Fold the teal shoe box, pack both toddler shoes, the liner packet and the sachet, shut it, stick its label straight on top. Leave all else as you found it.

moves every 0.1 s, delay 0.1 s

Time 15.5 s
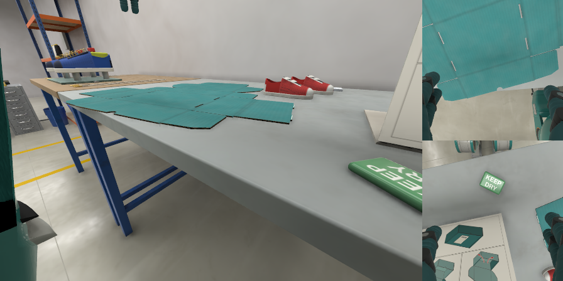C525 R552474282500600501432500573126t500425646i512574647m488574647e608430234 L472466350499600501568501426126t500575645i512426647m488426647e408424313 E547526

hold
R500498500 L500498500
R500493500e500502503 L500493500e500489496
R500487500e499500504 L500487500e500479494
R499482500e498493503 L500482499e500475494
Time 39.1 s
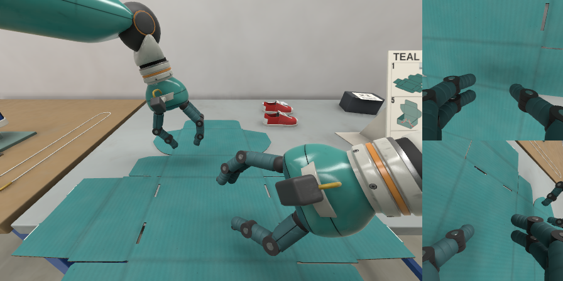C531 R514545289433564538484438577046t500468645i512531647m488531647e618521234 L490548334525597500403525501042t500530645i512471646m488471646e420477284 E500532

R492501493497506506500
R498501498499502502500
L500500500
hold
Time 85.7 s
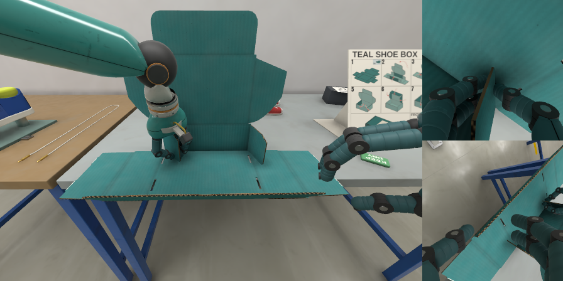C531 R552536289447580528430440539047t500468645i512531646m488531647e637502223 L481560338496596528422514439000t500508644i512492646m488492646e423479284 E500532

L499515499t500499500i500503499m500501500
L498517499i500501500m500501500
L499519499
L499520499
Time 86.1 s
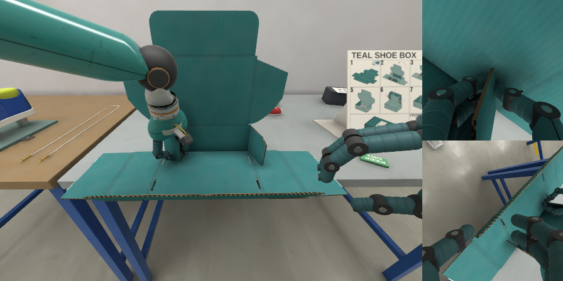C531 R552537289447580527430440539047t500468645i512531646m488531647e637503223 L481562339496596528422515439000t500509644i512492645m488492646e423480284 E500532

hold
L499518499
hold
hold
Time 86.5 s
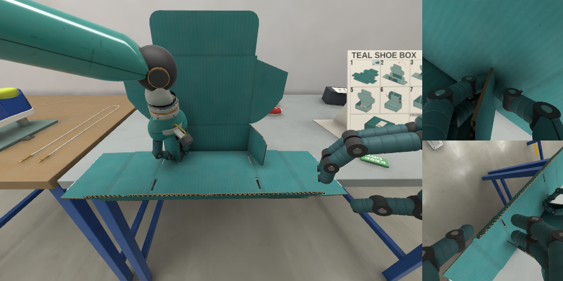C531 R552537289447580527430440539047t500468645i512531646m488531647e637503223 L481562339496596528422515439000t500508643i512492645m488492646e423480284 E500532

Lt500498501i500503501m500502499
L499517499t500493498i500507499m500506497
Lt500488495i500511497m500510495
Lt500487494m500511495
L499516498t500488495i500511497
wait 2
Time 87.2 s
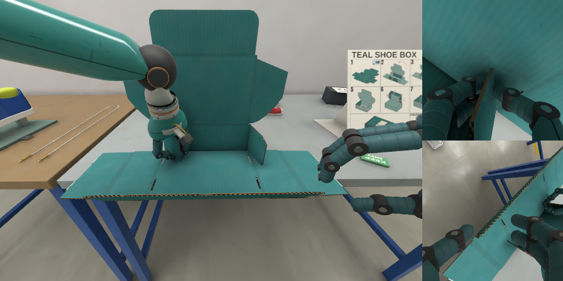C531 R552536289447580527430440539047t500468645i512531646m488531647e637503223 L481562339496596528422515439000t500507643i512492644m488493645e423480284 E500532

R501514510497503502500
R501527518494506503500 L499516498
R500530520494507504500
R497528520494506503500 L499517498
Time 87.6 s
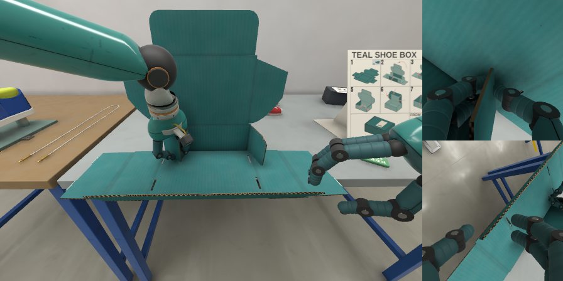C531 R552544294446580526434441546047t500468645i512531646m488531647e635506224 L481562339496596528422515439000t500507643i512492644m488493645e423480284 E500532

R489522518493504502500
R481513516493502502500
R482504518494497501500
R487497521496493501500
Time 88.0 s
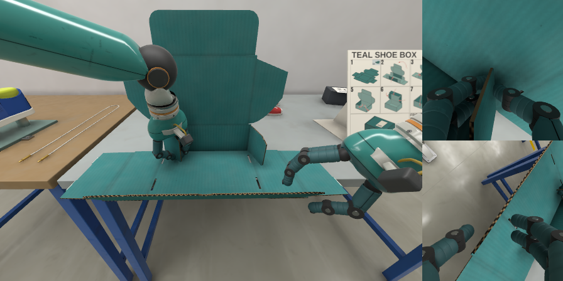C531 R546552301444580520439443555047t500468645i512531646m488531647e628513231 L481562339496596528422515439000t500507643i512492644m488493645e423480284 E500532

R491491523498489500500
R491487524500486500500
R487485523501486499500t500501500
R482486520501487498500
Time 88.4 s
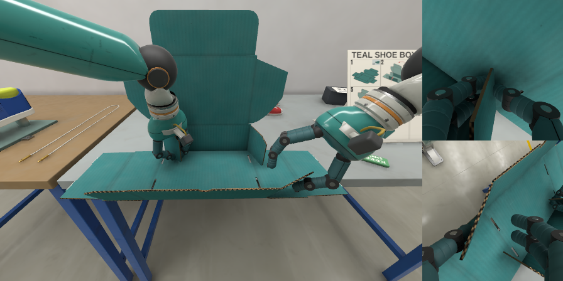C531 R542547310441581508430444544048t500466646i512531646m488531647e621511245 L481562339496596528422515439000t500507643i512492644m488494645e423480284 E500532

R478489516500488499500t500503500
R477492513499490500500
R485496508500494500500t500504500
hold
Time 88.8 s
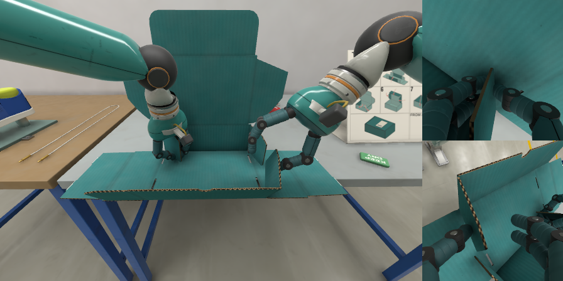C531 R532542315442581498423445532048t500466646i512531646m488531647e612509258 L481562339496596528422515439000t500507643i512492644m488493645e423480284 E500532

hold
Rt500503499
R498501501499500500500
R488502499498496499500t500502499
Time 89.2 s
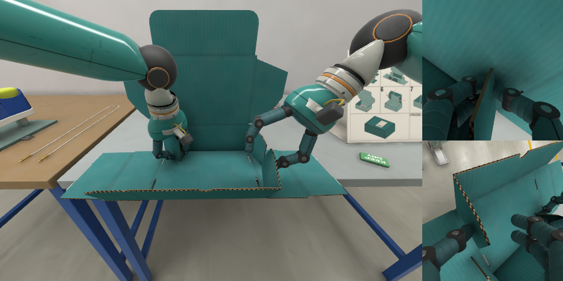C531 R532542315442581498422445531046t500468646i512531646m488531647e611509259 L481562339496596528422515439000t500507643i512492644m488494645e423480284 E500532

R477502496497492499500
R473504493498491500500
R474507491499491500500t500501500
R479510488498493500500
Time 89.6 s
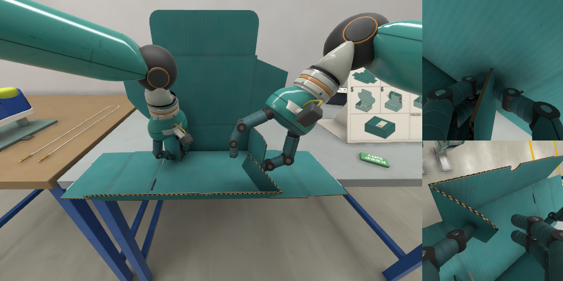C531 R523543312443582489419447523045t500469645i512531646m488531647e606509263 L481562339496596528422515439000t500507643i512492644m488493645e423480284 E500532

R483511486498495500500
R489510489499497500500t500499500
R494506494t500499500
R502501503501501500500
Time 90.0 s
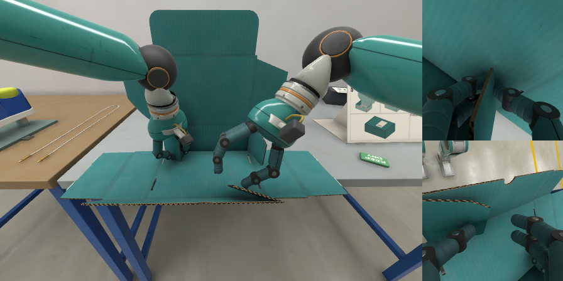C531 R516547306444582484417447518045t500469645i512531646m488531647e601512264 L481562339496596528422515439000t500507643i512492644m488493645e423480284 E500532

R510496511502502500500
R517491519504503499500
R521489521505503499500
R527492514t500499501
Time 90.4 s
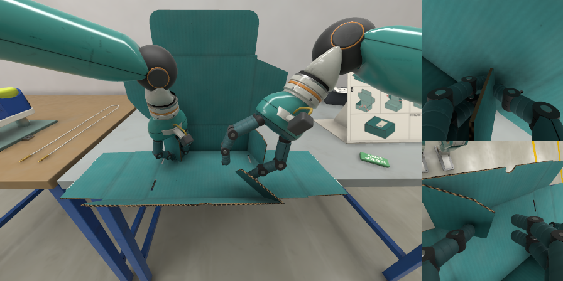C531 R520545310445582488417447519046t500469645i512531646m488531647e603510264 L481562339496596528422515439000t500507643i512492644m488494645e423480284 E500532

R532497504
R536503495
R536506491500501501500
R529501493501506504500
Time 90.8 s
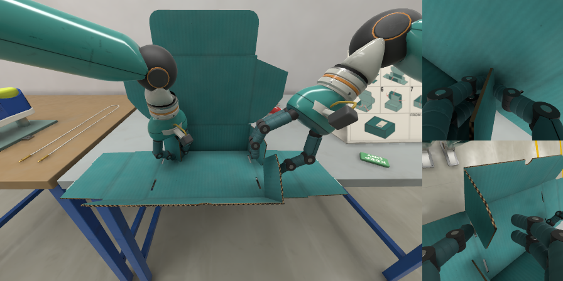C531 R536543312444583492418447519047t500468646i512531646m488531647e612507260 L481562339496596528422515439000t500507643i512492644m488494645e423480284 E500532

R521493496503511507500
R517489498504513509500
R516488498503514509500
R515487499503515510500
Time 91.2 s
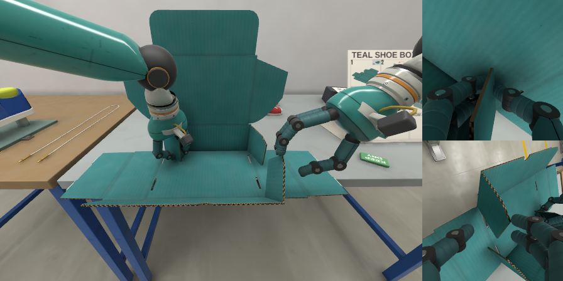C531 R545539310436576506428437528047t500468646i512531646m488531647e623508247 L481562339496596528422515439000t500507643i512492644m488494645e423480284 E500532

R513488500504513509500
R508493500502508506500
hold
L499518498
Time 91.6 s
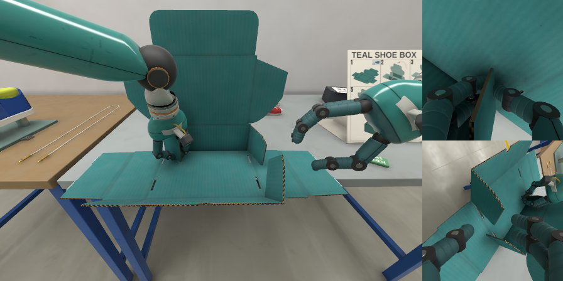C531 R550535309430569519440429536047t500468646i512531646m488531647e629509235 L481562339496596528422515439000t500507643i512492644m488493645e423480284 E500532

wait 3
Rt500498500i500502501m500502501
Rt500488503i500512503m500512503
Rt500474503i500528503m500528503
Rt500463500i500533501m500533501
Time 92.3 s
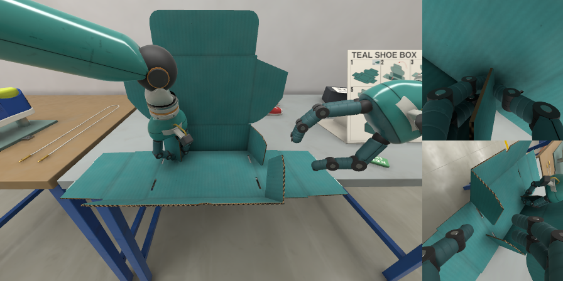C531 R550535309430568519440428536052t500465647i512534648m488534648e629509235 L481562339496596528422515439000t500507643i512492644m488493645e423480284 E500532

Ri500531497m500531497
Ri500520496m500520496
Rt500490497
Rm500504499
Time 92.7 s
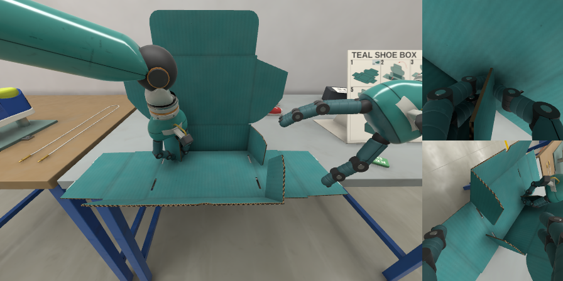C531 R550535309430568519440428536123t500430647i512570648m488570648e629509235 L481562339496596528422515439000t500507643i512492644m488493645e423480284 E500532

Rt500497499
R502507497499502503500t500505500i500495500m500495500
R506519489497506509500t500505500m500495500
R509527483496508513500t500505500i500495500
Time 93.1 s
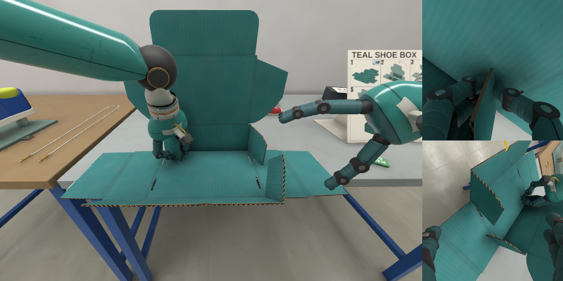C531 R550536308429567520442427537126t500426646i512573647m488573647e629510233 L481562339496596528422515439000t500507643i512492644m488494645e423480284 E500532

R511528482496509515500t500503500i500496500m500496500
R510528482496510515500t500503500i500496500m500496500
R509528482496510515500t500503500m500496500
R509528481496509515500i500501500m500501500
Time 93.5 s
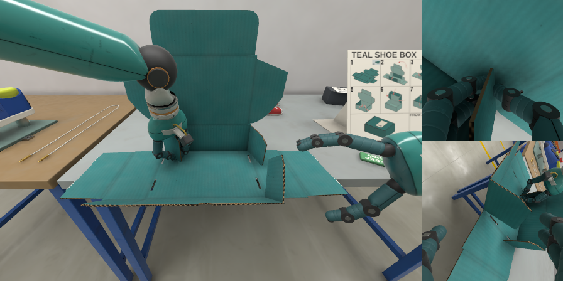C531 R554547300419552527465420548118t500432646i512566647m488566647e628519215 L481562339496596528422515439000t500507643i512492644m488494645e423480284 E500532

R509528481495509514500t500506501i500495501m500495501
R507527484496508513500t500501500i500497500m500497500
R504526488497507512500t500503500i500496500
R500525492498505510500t500502499i500497499m500497499
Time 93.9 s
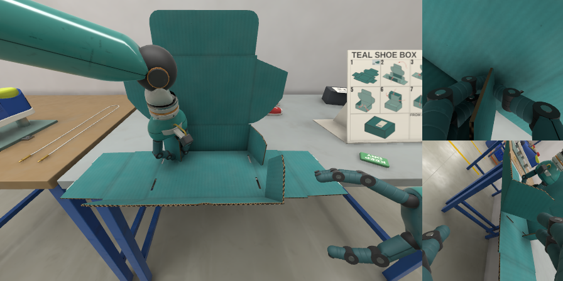C531 R558559292413535535489418556109t500436646i512562647m488563647e620527198 L481562339496596528422515439000t500507643i512492644m488494645e423480284 E500532

R496524496498503509500i500497499m500497499
R494523499499503508500t500502500i500496500m500496500
R493522500499503507500t500503500m500497500
R493524501499502508500t500503500i500495500m500495500
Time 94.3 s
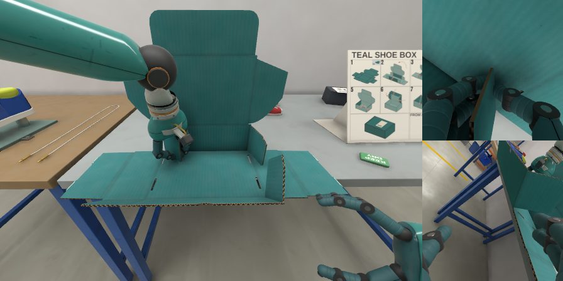C531 R557568289411523540505419558103t500438646i512559646m488559647e611534194 L481562339496596528422515439000t500507643i512492644m488494645e423480284 E500532

R492525504499503511500t500504500
R492522508499503513500t500510500i500495500m500495500
R492517513499503513500i500495500m500495500
R493511519499503512500i500495500m500495500
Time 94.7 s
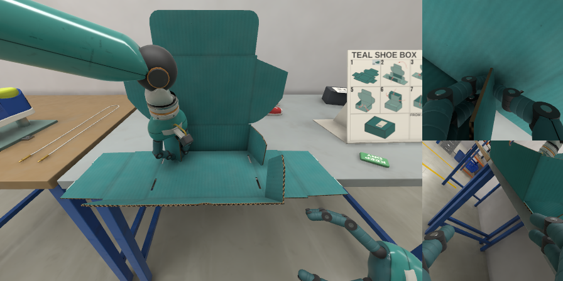C531 R554578290410508544521422558094t500443646i512554647m488554647e601540198 L481562339496596528422515439000t500507643i512492644m488493645e423480284 E500532

R493505525499503511500t500500499i500496500m500496500
R494500527499504511500t500499500i500498500m500498500
R495498526499504511500t500497500i500498500m500498500
R496493519497504510500t500505500i500494500m500494500
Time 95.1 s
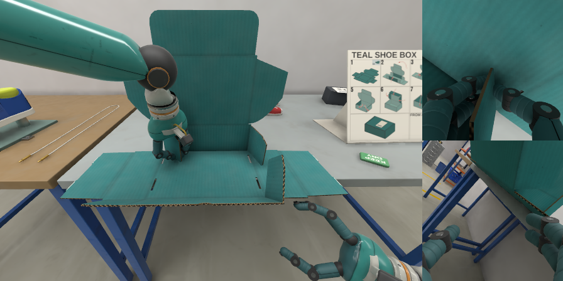C531 R551580300413492548538428557084t500449645i512549647m488549647e592543210 L481562339496596528422515439000t500507643i512492644m488494645e423480284 E500532

R497484509494506509500t500502500i500501500m500499500
R498478501492506506500i500502500m500501500e503501471
R499474499491504502500t500499500m500503500
R498472499490502498500
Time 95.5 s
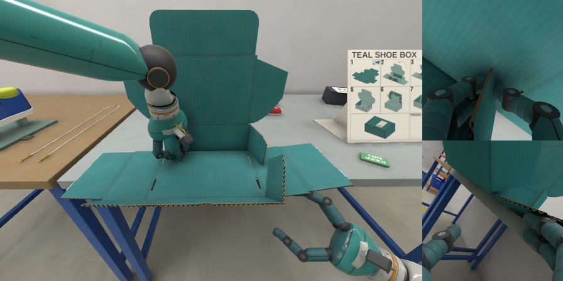C531 R549573304418485556552438559079t500451646i512546647m488547647e590544208 L481562339496596528422515439000t500507643i512492644m488493645e423480284 E500532

R494471498490501496500t500499500
R490472497491500496500i500507500m500501500
R487473497491500496500i500508500m500501500
R484476498492500495500i500507500
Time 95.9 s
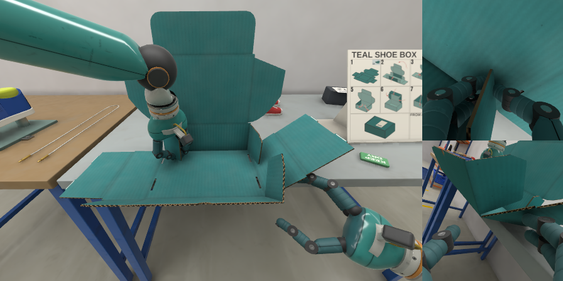C531 R547561303419498559550445567081t500450646i512546647m488549647e598541197 L481562339496596528422515439000t500507643i512492644m488494645e423480284 E500532

R482478498495499495500
R481481500500499494500t500504500i500498500m500498500
R482483504506499492500t500513499i500489500m500491500e512494509
R487486508511499492500e504499510
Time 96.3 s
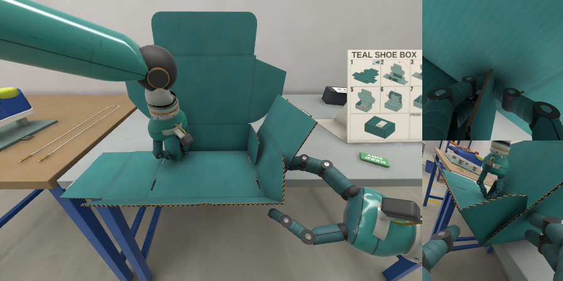C531 R539551302419509558546446571084t500450646i512552647m488549647e608536197 L481562339496596529422515439000t500507643i512492644m488494645e423480284 E500532

R492489512515500494500t500510499i500490500m500492500e492505507
R496491516516499496500t500508500i500492500m500494500e482511507
R497493519517498497500t500503499i500496500m500497500e476514511
R495496516514496496500t500501499i500499500m500499500
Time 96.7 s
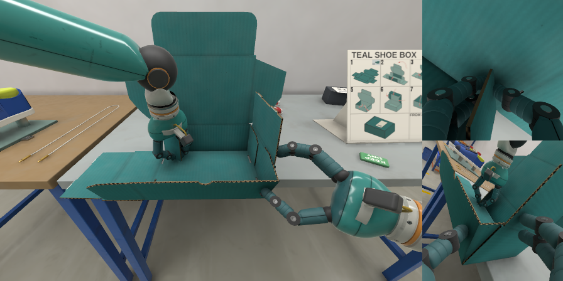C531 R536545306419504559539429558063t500461645i512541646m488540647e605538200 L481562339496596529422515439000t500507643i512492644m488494645e423481284 E500532

R493498511507492491500
R492499507502490487500
R492501506499489486500t500501501i500499500
R491503506498489486500t500498500i500501500m500503500
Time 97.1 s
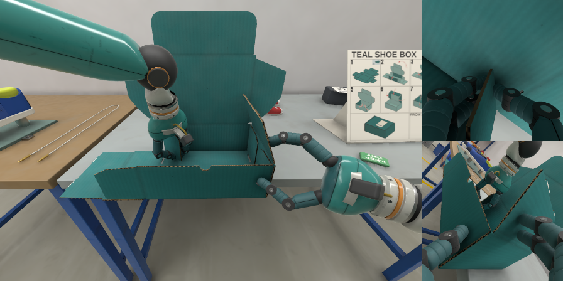C531 R533544309414507551524418552062t500461644i512541646m488539647e606537209 L481562339496596529422515439000t500507643i512492644m488494645e423480285 E500532

R491504506497490485500t500501500i500497500m500500499 L499519498
R491506506496491484500i500498500m500497500
R491508505495492483500
R493508505495492483500
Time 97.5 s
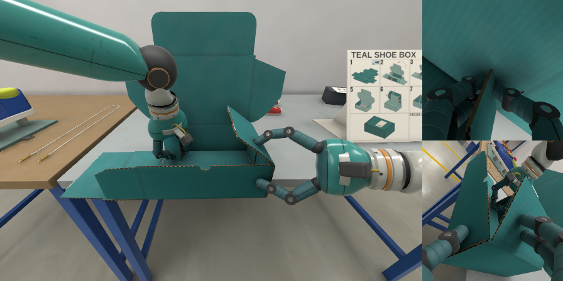C531 R530544310411527537498417556064t500461644i512540646m488543646e616529222 L481562339496596529422515439000t500507643i512492644m488494645e423481285 E500532

R495508505496490484500
R499507504495490485500t500499500m500498500
R503505502494492484500t500499500m500501500
R505502500494493483500t500498502i500502501m500501501
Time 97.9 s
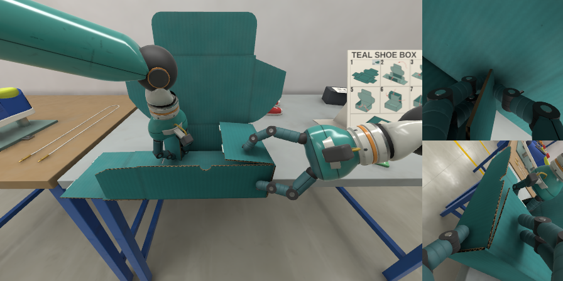C531 R528546311416549524472424559063t500461644i512539646m488543646e619520236 L481562339496596529422515439000t500507643i512492644m488494645e423481285 E500532

R506499498493493483500t500498502i500503501m500502501
R507499498493493484500t500499502i500501501m500499501 L498518498
R507499500495493485500t500499500i500501500m500498500
R507500501499491486500t500499500i500501500m500495500
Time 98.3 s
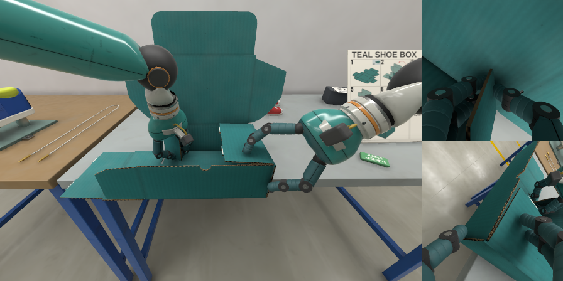C531 R531545309429569511450438560070t500459646i512542647m488550646e621511246 L481562339496596528422515439000t500507643i512492644m488494645e423480285 E500532

R506501503503489487500m500493500
R505502506505487489500i500500499m500496501
R503503508506487492500t500503500i500497500m500494501
R500505510507487495500
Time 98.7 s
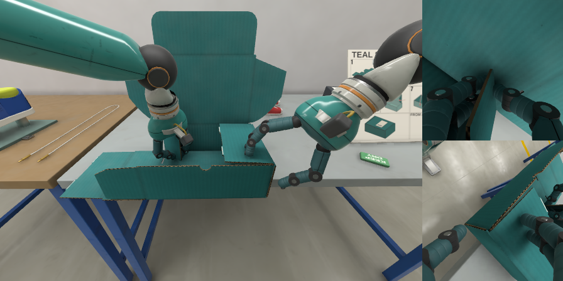C531 R533544310440580505433446551072t500458646i512543647m488551646e620505254 L481562339496596528422515439000t500507643i512492644m488494645e423480285 E500532

R498506512508486497500i500497500
R497507513508487500500m500497500
R495509513506490503500
R494510512505492505500i500498500
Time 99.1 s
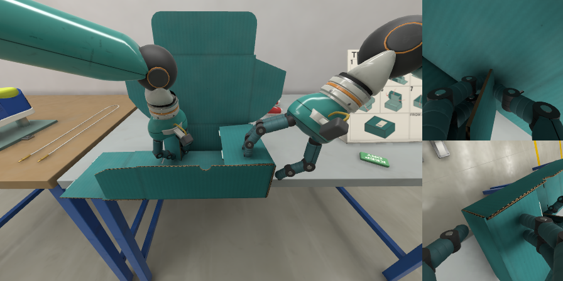C531 R533545314443582503421445526066t500461646i512541647m488547647e617504258 L481562339496596529422515439000t500507643i512492644m488494645e423480285 E500532

R493510512505492506500
R493510511504493503500
R494510510503495497500
R494510509502497491500
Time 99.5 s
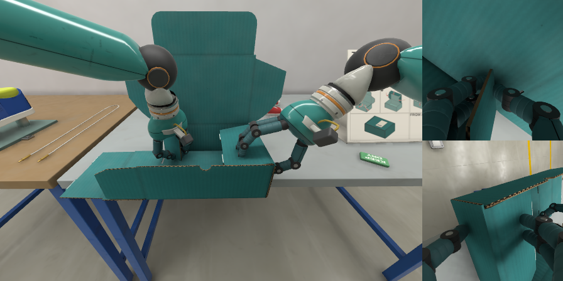C531 R530548318437578502423438512066t500461646i512541646m488546647e613507259 L481562339496596529422515439000t500507643i512492644m488494645e423480285 E500532

R494510507501498486500
R495510506500498483500t500503498i500497499m500498500
R496511506500499483500
R498511507500499484500t500503498i500497498
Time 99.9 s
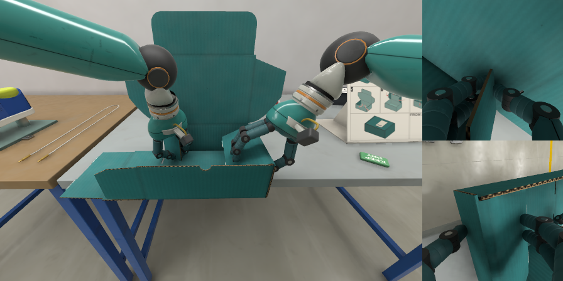C531 R529551320453588501412453507067t500460645i512541646m488546647e608504266 L481562339496596529422515439000t500507643i512492644m488494645e423480285 E500532

R499510507500498485500t500502498i500497498
R501510506500498486500i500497498m500499500
R501511506500499487500t500501498i500497498
R501509505500499490500t500501498i500497498m500498500
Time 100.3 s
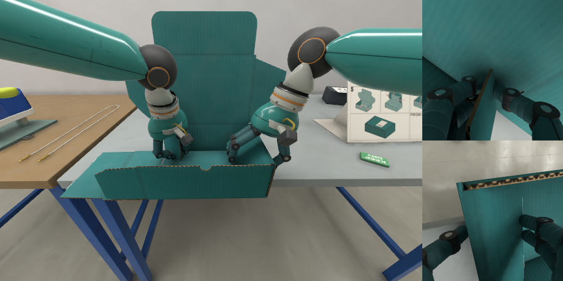C531 R529555322473596501404473504062t500463643i512540644m488545647e600500273 L481562339496596528422515439000t500507643i512492644m488494645e423480285 E500532

Rt500501498
Rt500501498m500498500
Ri500498499
hold
